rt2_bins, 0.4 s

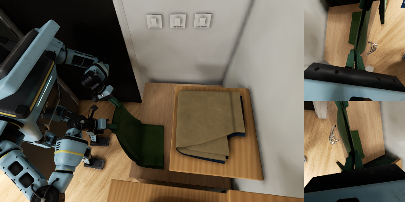R 455 -71 915, 54 29 -79, 83 1 56, 5. L 449 62 923, 55 -23 -80, -83 0 -56, 4. Base. Camera 795 -425 1817, -15 50 -86, 99 11 -10

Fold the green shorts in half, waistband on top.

0 122 131 136 118 128 117 255 128 130 131 117 129 122 255 128 128 128
